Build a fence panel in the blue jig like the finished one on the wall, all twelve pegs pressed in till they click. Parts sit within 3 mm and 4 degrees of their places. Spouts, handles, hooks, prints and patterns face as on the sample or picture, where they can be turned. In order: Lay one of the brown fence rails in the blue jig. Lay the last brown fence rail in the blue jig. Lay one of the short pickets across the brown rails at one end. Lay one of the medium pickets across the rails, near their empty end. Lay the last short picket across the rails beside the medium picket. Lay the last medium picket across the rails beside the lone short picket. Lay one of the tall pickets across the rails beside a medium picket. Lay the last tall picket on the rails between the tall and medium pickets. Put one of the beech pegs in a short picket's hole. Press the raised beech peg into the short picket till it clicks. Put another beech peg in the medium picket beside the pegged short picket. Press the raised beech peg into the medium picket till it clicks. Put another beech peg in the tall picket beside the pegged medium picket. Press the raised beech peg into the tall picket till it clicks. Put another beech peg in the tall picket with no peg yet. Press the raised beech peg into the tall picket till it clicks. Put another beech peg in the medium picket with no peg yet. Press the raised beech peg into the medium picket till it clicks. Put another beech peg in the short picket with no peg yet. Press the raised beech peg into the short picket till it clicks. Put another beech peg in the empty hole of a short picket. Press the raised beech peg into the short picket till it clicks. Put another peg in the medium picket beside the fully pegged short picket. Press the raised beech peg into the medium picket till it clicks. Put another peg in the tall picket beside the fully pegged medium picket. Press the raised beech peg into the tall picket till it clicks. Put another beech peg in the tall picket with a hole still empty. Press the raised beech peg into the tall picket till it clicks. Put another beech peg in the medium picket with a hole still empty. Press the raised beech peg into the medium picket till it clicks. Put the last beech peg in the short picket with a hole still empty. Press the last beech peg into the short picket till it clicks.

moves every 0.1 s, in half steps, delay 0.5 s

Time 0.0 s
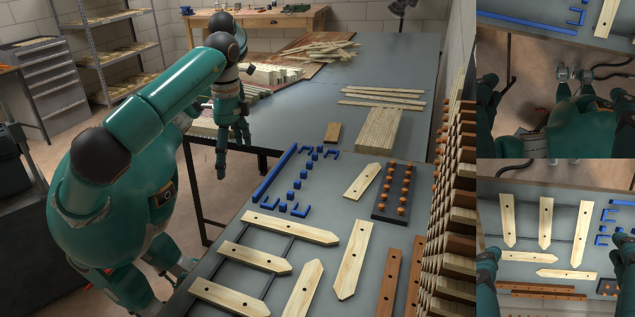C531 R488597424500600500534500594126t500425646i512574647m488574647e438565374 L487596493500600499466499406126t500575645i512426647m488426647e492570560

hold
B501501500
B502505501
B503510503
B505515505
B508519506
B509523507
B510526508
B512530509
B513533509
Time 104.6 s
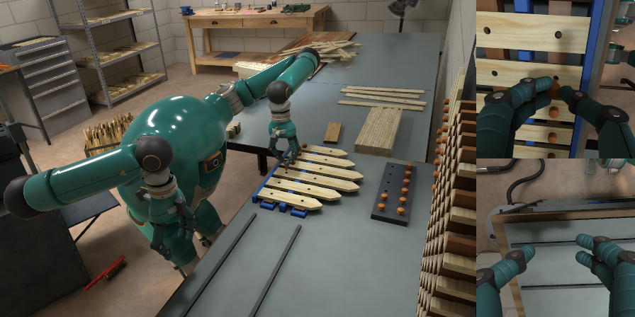C531 R453637398500600500546500589048t500467645i512532647m488532646e381600400 L527649500505600497412506546007t500512645i512488646m488488646e557588568

L500512500t500501500i500499500m500499500
Lt500502500i500498500m500498500
Lt500503500i500497500m500497500
Lt500504500i500496500m500496500
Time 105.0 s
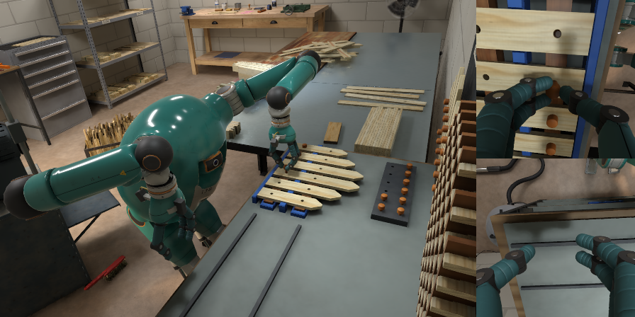C531 R453637398500600500546500589048t500467645i512532647m488532646e381600400 L527655500506600494412508546007t500512645i512488646m488488646e558591569

Lt500505500i500494500m500495500
hold
L500500500t500503500
L500490500501500502500
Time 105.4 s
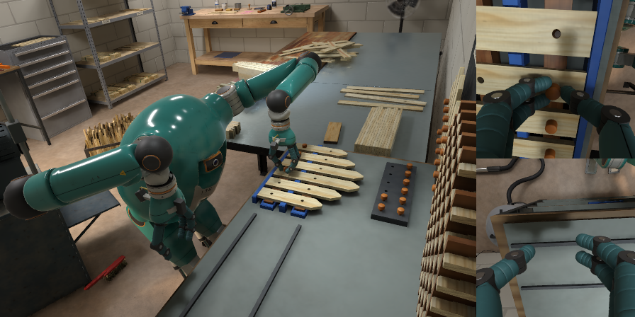C531 R452637398500600500546500589048t500467645i512532647m488532646e381600400 L527657500506600495412508546010t500514645i512487646m488486646e558592569

L500472500504500505500e494486502
L509464495506500510500e493484498
L521468488509500513500m500500501
L526482484510500515500
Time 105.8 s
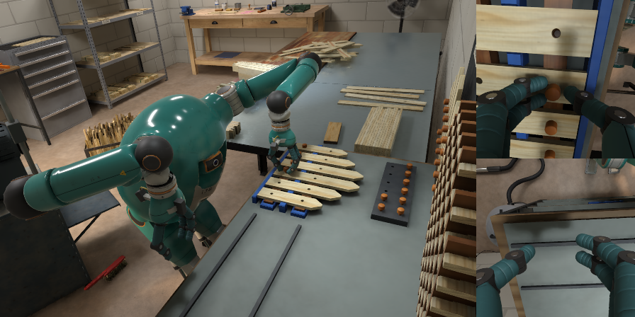C531 R453637398500600500546500589048t500467645i512532647m488532646e381600400 L527657500506600495412507546020t500519645i512482646m488481646e558592569

L525500486509500513500
L516514492505500509500
L505526496
L499536498
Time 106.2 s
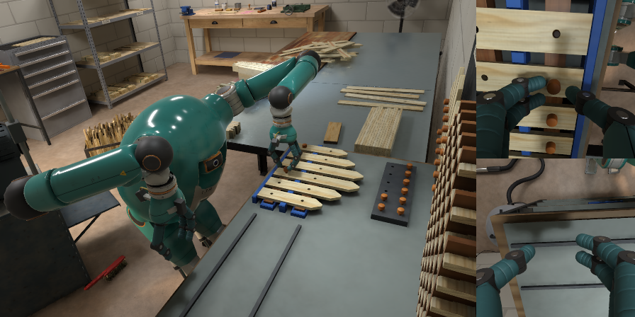C531 R452637398500600500546500589048t500467645i512532647m488532646e381600400 L527653500501600497411503546023t500520645i512480646m488481646e558590569

L500540500
L501538502t500501501
L503530501
Lt500503504
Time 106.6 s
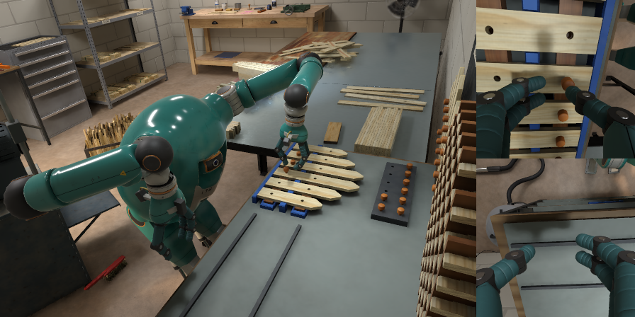C531 R453637398500600500546500589048t500467645i512532647m488532646e381600400 L532652497492600504412491546023t500520645i512480646m488480647e558592566

Lt500504504
Lt500504505
L503522501t500505505
L503512501
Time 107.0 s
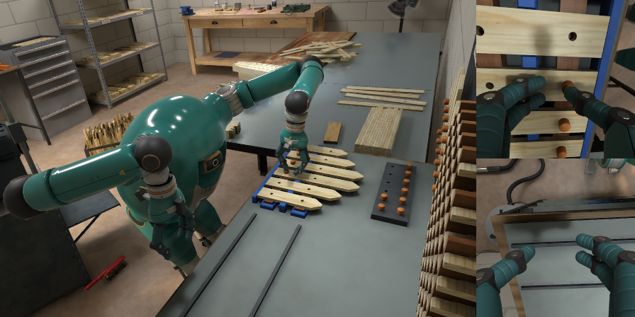C531 R452637398501600500546500589048t500467645i512532647m488532646e381600400 L532656497491600504412490546021t500518643i512480646m488480647e559595566

L503494501499500492500t500506504e495484504
L501474502495500487500
L496462501492500486500t500503501
L498464501494500490500t500498498
